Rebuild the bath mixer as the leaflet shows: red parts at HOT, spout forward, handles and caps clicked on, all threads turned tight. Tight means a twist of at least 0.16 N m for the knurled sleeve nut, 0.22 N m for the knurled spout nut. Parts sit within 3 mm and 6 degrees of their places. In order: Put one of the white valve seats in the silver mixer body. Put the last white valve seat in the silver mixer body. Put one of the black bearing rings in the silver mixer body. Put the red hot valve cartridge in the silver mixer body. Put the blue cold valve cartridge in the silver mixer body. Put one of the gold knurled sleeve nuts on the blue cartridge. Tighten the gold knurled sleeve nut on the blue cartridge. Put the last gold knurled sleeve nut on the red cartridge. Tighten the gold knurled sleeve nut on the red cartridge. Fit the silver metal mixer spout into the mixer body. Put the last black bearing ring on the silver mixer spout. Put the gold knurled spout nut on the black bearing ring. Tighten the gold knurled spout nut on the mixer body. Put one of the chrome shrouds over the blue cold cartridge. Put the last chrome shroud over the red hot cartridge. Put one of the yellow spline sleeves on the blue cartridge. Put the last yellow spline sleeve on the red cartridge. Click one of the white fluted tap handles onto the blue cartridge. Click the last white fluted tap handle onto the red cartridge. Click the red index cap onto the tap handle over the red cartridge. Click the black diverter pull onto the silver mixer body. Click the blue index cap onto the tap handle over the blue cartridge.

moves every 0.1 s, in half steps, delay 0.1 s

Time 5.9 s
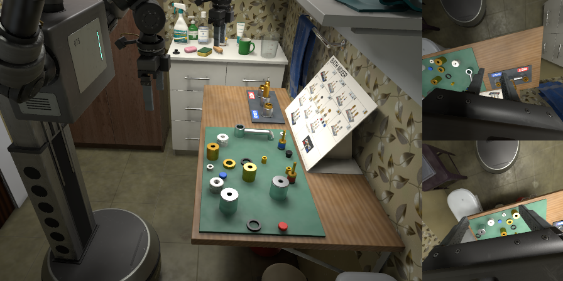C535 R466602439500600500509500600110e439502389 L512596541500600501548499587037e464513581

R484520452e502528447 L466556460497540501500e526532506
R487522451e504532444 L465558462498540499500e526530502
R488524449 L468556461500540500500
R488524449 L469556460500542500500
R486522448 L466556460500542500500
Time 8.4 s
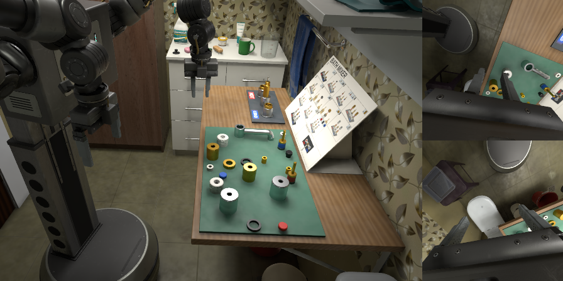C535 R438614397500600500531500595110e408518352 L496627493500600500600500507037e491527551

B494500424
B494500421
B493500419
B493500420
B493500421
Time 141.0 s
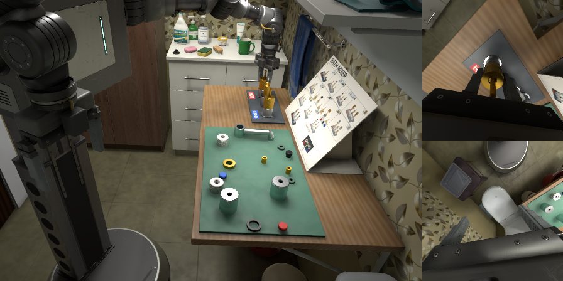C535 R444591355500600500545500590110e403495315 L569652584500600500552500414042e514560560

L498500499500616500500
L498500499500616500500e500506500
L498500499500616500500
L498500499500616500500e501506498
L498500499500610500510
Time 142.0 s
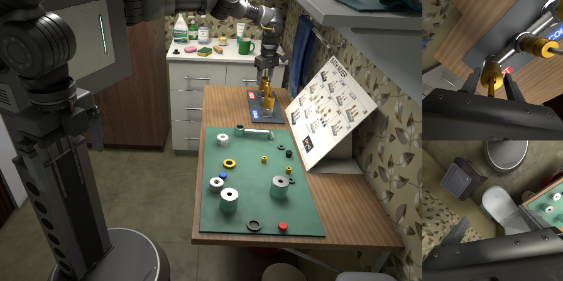C535 R444591355500600500545500590110e403495315 L568652584500600500417500444051e514560560

L500500500500414500500
L498500499500390500500
L499500497500382500500
L500500500500382500500
L500500500500382500500
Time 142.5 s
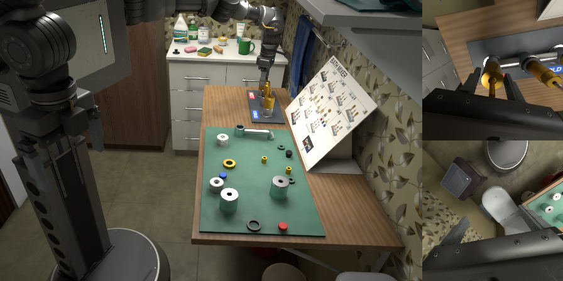C535 R444591355500600500545500590110e403495315 L568652584500600500470500404051e515563559

L500500500500384500500e502508496
L500500500500382500500
L500498500500384500500e501502498
L498498499500384500500e499500502
L498498499500384500500e498498504
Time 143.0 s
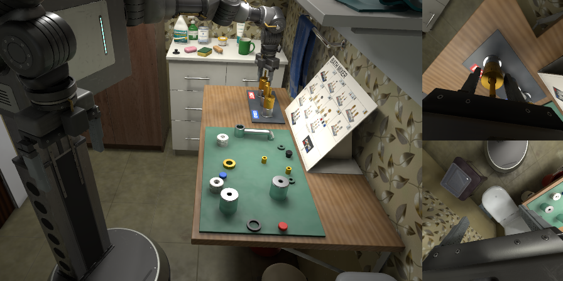C535 R444591355500600500545500590110e403495315 L569652584500600500565500424051e516565557

L499500502500384500500e500500500
L500500500500382500500e500500500
L500500500500384500500e500500500
L498500499500384500500e502502501
L500500500500384500500e501500498
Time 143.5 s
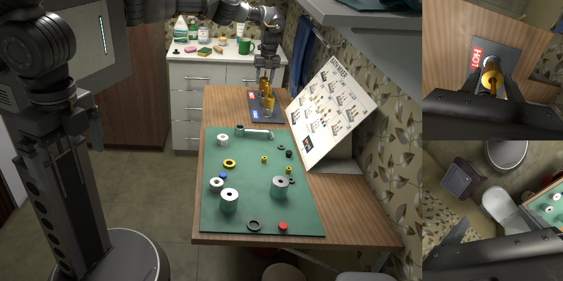C535 R444591355500600500545500590110e403495315 L569652584500600500599500513051e516565557

L500500500500384500500
L500500500500382500500e500498500
L498500499500382500500
L498498499500384500500e499498502
L498500499500382500500e500498500
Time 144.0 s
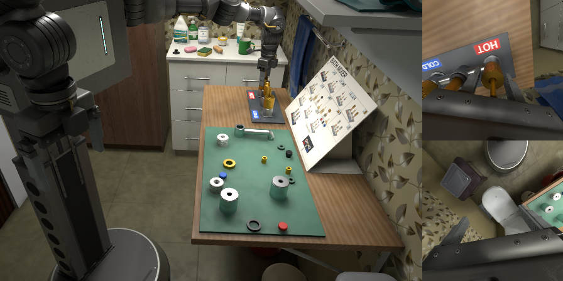C535 R444591355500600500545500590110e403495315 L569652584500600501543499590051e516565557

L500500500500384500500e500494500
L500500500498384499500
L500500500500384500500e501500498
L498500499500382500500
L500498500500382500500e500502496
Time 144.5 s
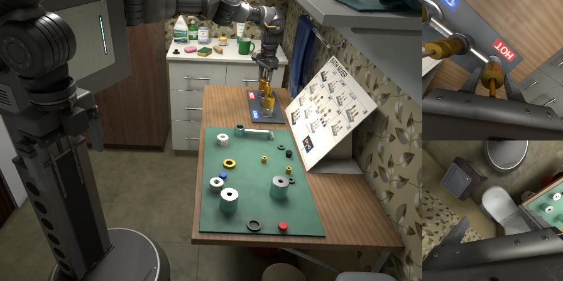C535 R444591355500600500545500590110e403495315 L568652584500600500447500585051e516565557

L499498502500382500500
L500500500500390500500
L499502497500428500500
hold
hold
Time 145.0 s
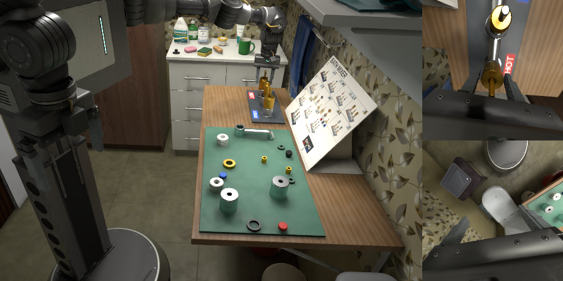C535 R444591355500600500545500590110e403495315 L568652584500600500401500511051e518567553

L500498500500500500500
L500498500
hold
hold
L500500500500500500481
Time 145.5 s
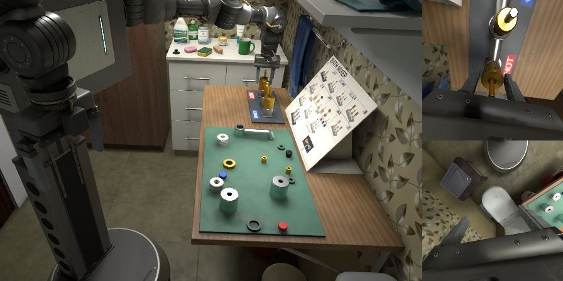C535 R444591355500600500545500590110e403495315 L568652584500600500400500508051e518567553

hold
hold
hold
hold
hold
L500500500500524500500
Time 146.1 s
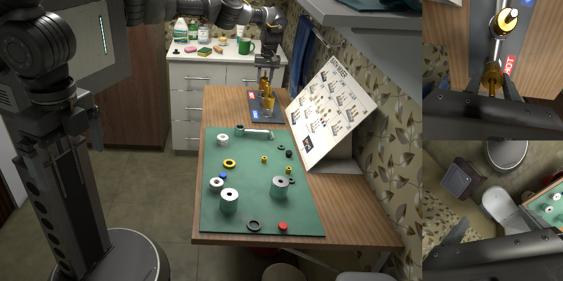C535 R444591355500600500545500590110e403495315 L569652584500600500400500508041e518567553

L500500500500566500500
L500500500500600500500
L500500500500612500500
L500500500500614500500
L500500500500614500500
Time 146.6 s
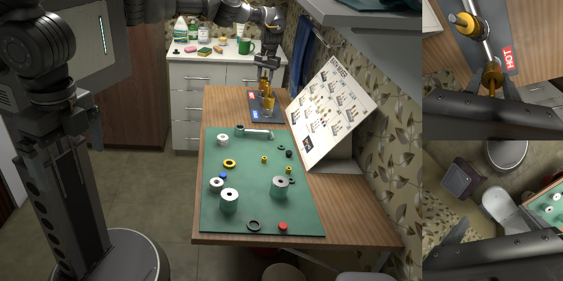C535 R444591355500600500545500590110e403495315 L568652584500600500421500561041e517565556

L500500500500614500500
L500500500500614500500e493478514
L500500500500614500500
L500500500500616500500
L500500500500614500500e496496503
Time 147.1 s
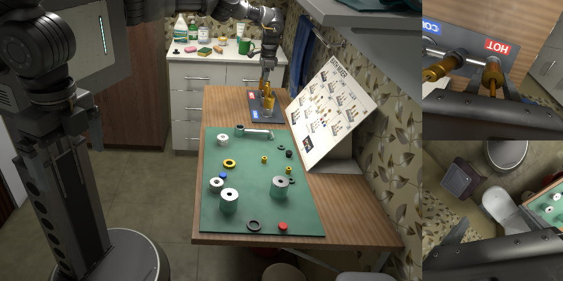C535 R444591355500600500545500590110e403495315 L568652584500600500506500600041e515561559

L500500500500614500500
L501500498500614500500e503504499
L501500498500614500500
L499500497500614500500e499504502
L499500497500614500500
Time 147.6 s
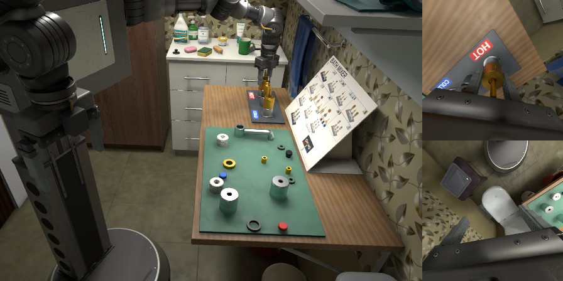C535 R444591355500600500545500590110e403495315 L569652584500600500586500550041e514560560

L498500499500614500500
L498500499500614500500e500504500
L498500499500614500500
L498500499500614500500e498504499
L499500497500614500500
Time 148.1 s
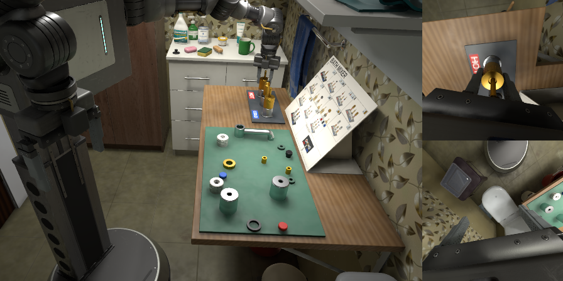C535 R444591355500600500545500590110e403495315 L569652584500600500590500457041e514561560

L498500499500614500500e501502498
L498500499500602500500
L498500499500578500500
L498500499500560500500e500502500
L498500499500552500500
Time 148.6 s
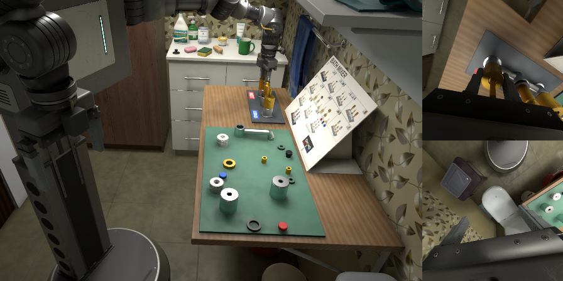C535 R444591355500600500545500590110e403495315 L569652584500600500524500403041e515560560

L498500499500552500500
L498500499500552500500
L498500499500552500500e500502500
L498500499500552500500
L498500499500542500500
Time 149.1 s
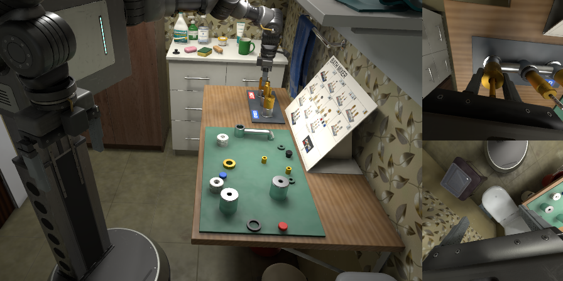C535 R444591355500600500545500590110e403495315 L569652584500600500481500402041e514560560

hold
L500498500500498500500
hold
hold
hold
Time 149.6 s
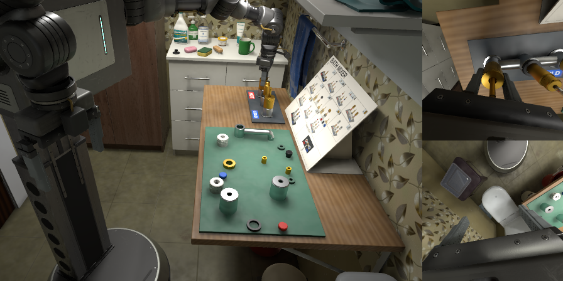C535 R444591355500600500545500590110e403495315 L568652584500600500467500406041e515560560

hold
L500498500500506500500
L500498500500516500500
L500498500500524500500
L500498500500528500500
L498498499500522500500
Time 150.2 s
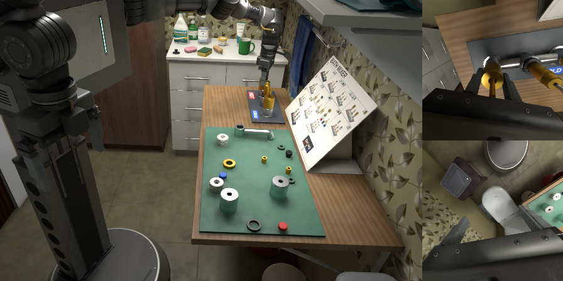C535 R444591355500600500545500590110e403495315 L569652584500600500460500408042e515560560

hold
hold
L498500499500504500512
hold
hold
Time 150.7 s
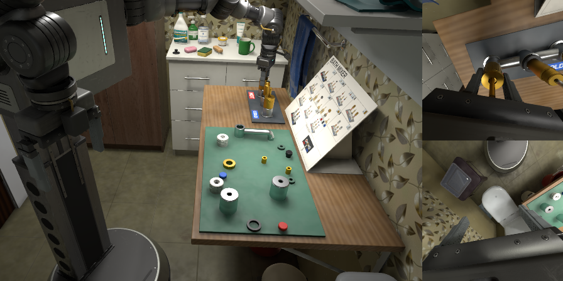C535 R444591355500600500545500590110e403495315 L569652584500600500455500411046e514560560

hold
L499496502
L499480502
L500462500
L500442496
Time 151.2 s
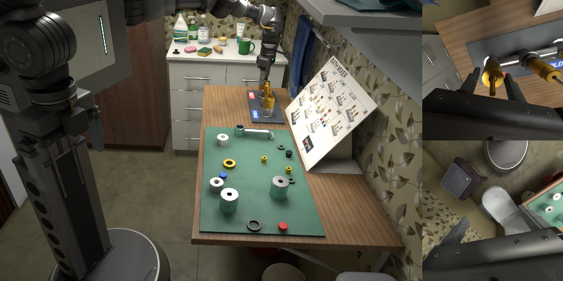C535 R444591355500600500545500590110e403495315 L568650584500600500454500411054e514559560

L497430492500498500500
L497426479500482500500
L498428465500464500500
L496440446500442500500
L493456434500426500500
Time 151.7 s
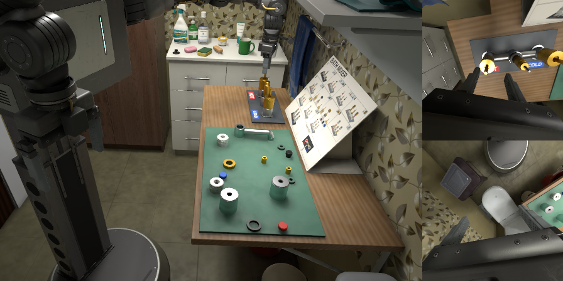C535 R444591355500600500545500590110e403495315 L568633579501600500468500405054e511550564

L489474425499418502500
L487486419499416502500
L485494419499416502500e496492503
L483500418500416500500e496490503
L479506418500416500500e500498500
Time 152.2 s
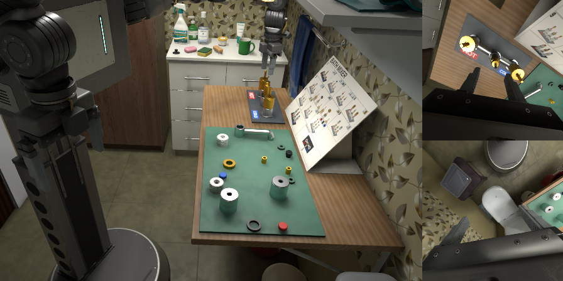C535 R444591355500600500545500590110e403495315 L565628560500600501537501407054e507548568

L475510420500416500500e501498498
L474512422497416501500e505498494
L472514423497416501500e505496494
L469516424497416501500
L466518425500416500500
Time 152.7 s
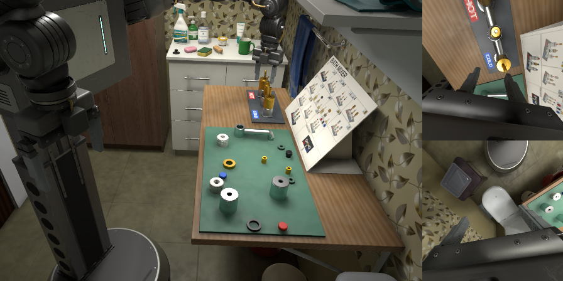C535 R444591355500600500545500590110e403495315 L559631540500600501589500454054e508547567

L464522426500414500500
L462524429500416500500
L460526433497416501500
L459528434497416501500
L457534438497414501500e516508477
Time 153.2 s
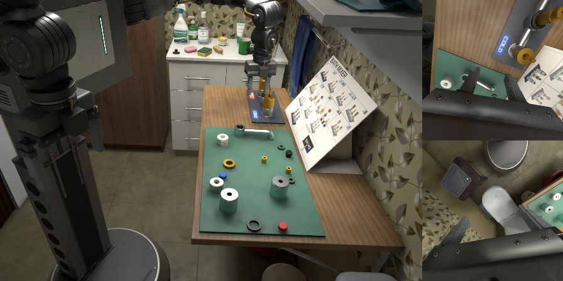C535 R444591355500600500545500590110e403495315 L550637523500600501597500524054e511549564

L457538438500416500500
L458540441500416500500
L460542442499416502500
L463546445497416501500
L465546449498420499500
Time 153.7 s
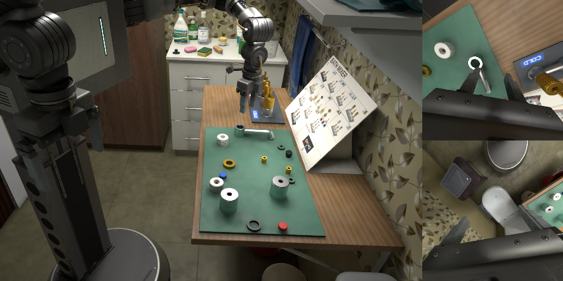C535 R444591355500600500545500590110e403495315 L540647508500600501558500582054e516553558

L470540458500434500500
L479530467500450500500
L487518478500468500500
L495510488498482499500
hold
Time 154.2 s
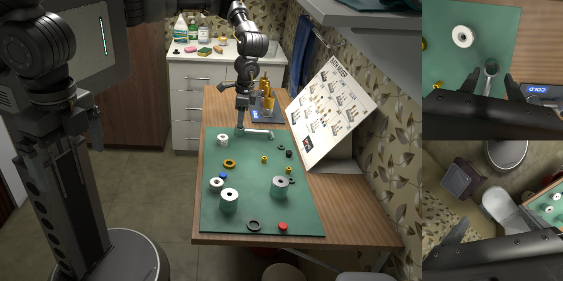C535 R444591355500600500545500590110e403495315 L535655499500600501516499599054e520558551

hold
hold
hold
hold
L498500499
hold
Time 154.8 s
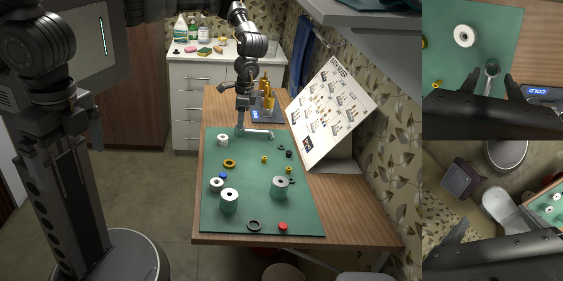C535 R444591355500600500545500590110e403495315 L535655499500600500514500599054e520559551

hold
hold
L500514500
L500530500e505506489
L500542500e505512489
L500542500e505516489
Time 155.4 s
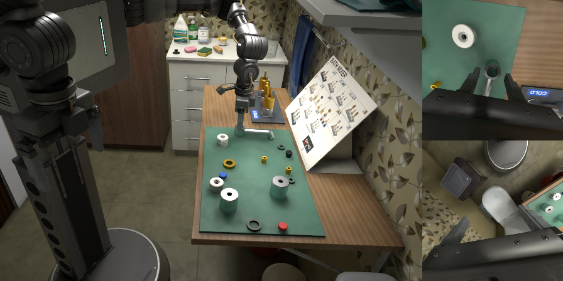C535 R444591355500600500545500590110e403495315 L535658499500600500514500599054e521560550

L500534500e503522490
L500522500500500500476
hold
L498504499
hold
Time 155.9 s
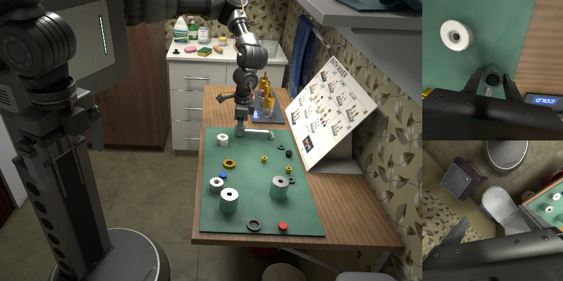C535 R444591355500600500545500590110e403495315 L535665499500600500514500599040e522563549

L500496500
L501482503
L504466509
L510456516500508500500
L511454526500520500500
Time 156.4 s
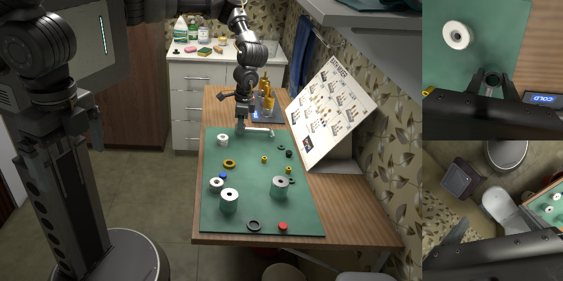C535 R444591355500600500545500590110e403495315 L535662499500600500514500599039e521561550

L516456530500536500500
L517462533500548500500
L520466532501554498500
L521468533501556498500
L520468535501556498500e485476521
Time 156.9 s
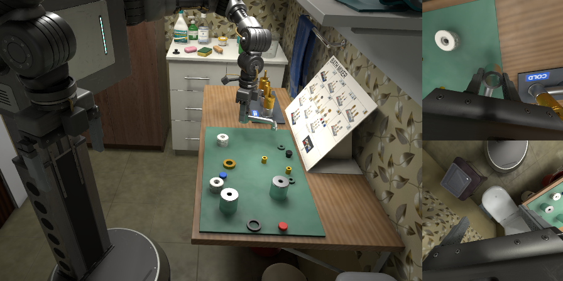C535 R444591355500600500545500590110e403495315 L539652507499600500544501590039e517556556

L519470537500556500500
L520470535500556500500
L519472537500556500500
L521472538501556498500
L522472536501556498500
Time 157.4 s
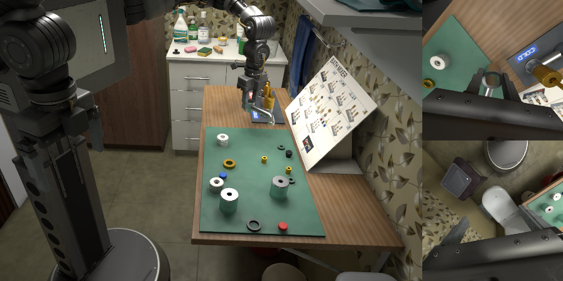C535 R444591355500600500545500590110e404495315 L544645516499600500581501558039e513552561

L521472538501556498500
L522474536500556500500
L521474538500556500500
L522474536500556500500
L523476539500556500500
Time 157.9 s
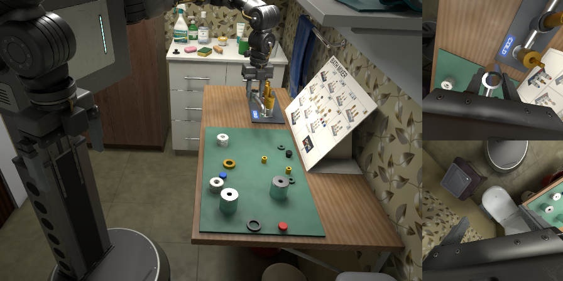C535 R444591355500600500545500590110e404495315 L549638525499600500599501514039e510550565

L523476539498556499500
L523476539498556499500e491490509
L523478539501556498500e492486507
L523480539501556498500
L523480539500556500500
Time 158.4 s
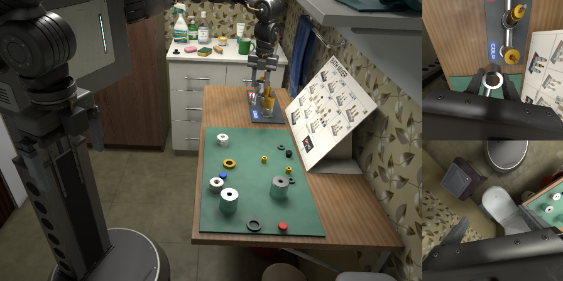C535 R444591355500600500545500590110e404495315 L555633535500600500594500466039e508548567

L525478539500558500500
L525482539500558500500
L524484541500556500500
L524486541500556500500
L524486541500556500500
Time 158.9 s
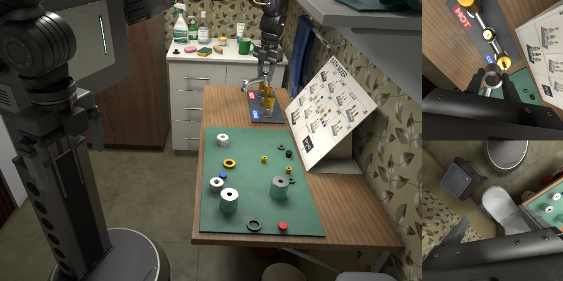C535 R444591355500600500545500590110e403495315 L561628544500600500567500426039e508546568

L523488543500556500500
L522492545501556498500
L519496546501556498500e506490492
L515498541500554500500
L512500538500548500500
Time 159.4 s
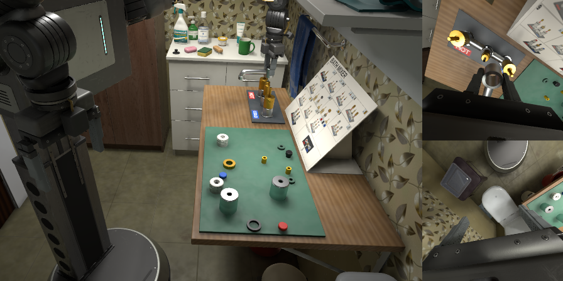C535 R444591355500600500545500590110e403495315 L567626555500600500525500403039e509545566

L506500528500532500500
L501500516500518500500
hold
hold
hold
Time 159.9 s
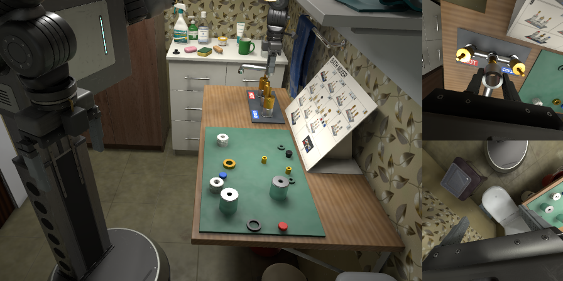C535 R444591355500600500545500590110e403495315 L568627561501600500500500400039e509544566

hold
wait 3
L498510499
L498522499
L500534500499498502500
L500540500
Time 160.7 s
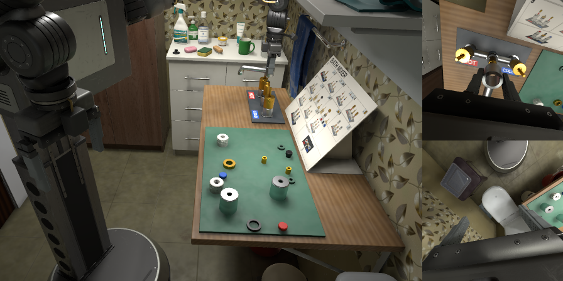C535 R444591355500600500545500590110e403495315 L568629561501600500500500400039e509545566

L500544500500498500500
L498540499
L498530499
L498520499
hold
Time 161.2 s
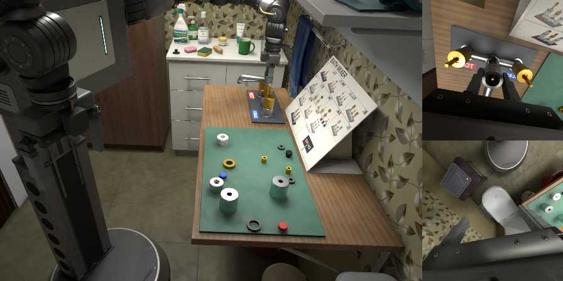C535 R444591355500600500545500590110e403495315 L568639561500600500501500400039e510549565

hold
hold
L500512500
L500526500
L500538500
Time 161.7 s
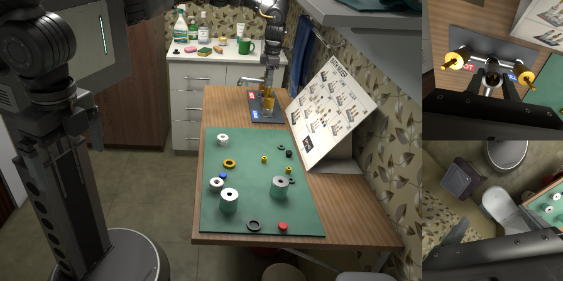C535 R444591355500600500545500590110e403495315 L568642561501600500502500400039e511550565

L498542499
L498538499
L498528499
L500514500
hold
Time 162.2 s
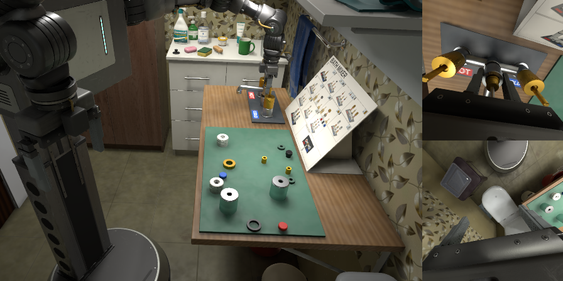C535 R444591355500600500545500590110e403495315 L568651561500600500501500400039e512554563

hold
hold
L498500499500498500513
hold
hold
hold
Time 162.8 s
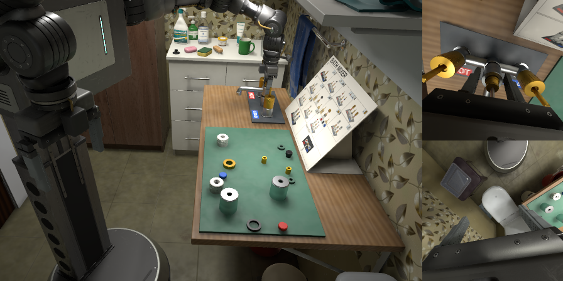C535 R444591355500600500545500590110e403495315 L568651561501600500502500400052e512554563

L500490500
L500472500
L500454500
L500444500
L498440495
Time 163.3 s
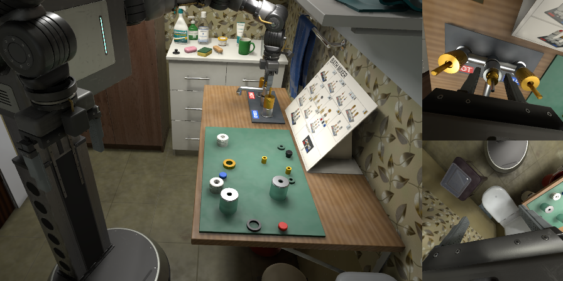C535 R444591355500600500545500590110e403495315 L568645561501600500502500400052e511552564

L496438489
L493442478
L488450467
L483462453
L480476438
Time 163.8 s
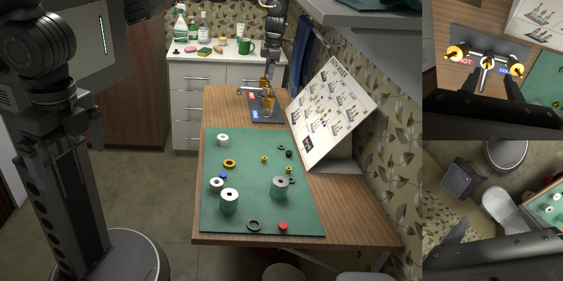C535 R444591355500600500545500590110e403495315 L567631556501600500502500400052e509547566

L475492420
L472508405
L470520395499502502500
L470526391499502502500
L472532387
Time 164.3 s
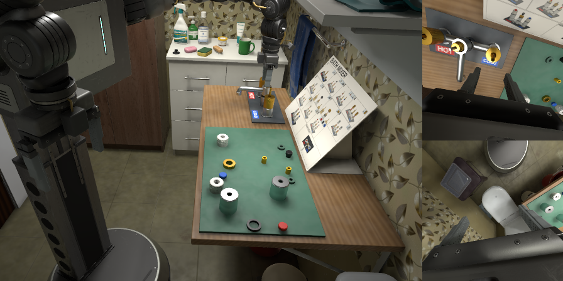C535 R444591355500600500545500590110e403495315 L560632535501600500502500400052e510547565

L472534387e536504455
L475536386e541500442
Re500500500 L476536387
L476536389500502500500
L476534387
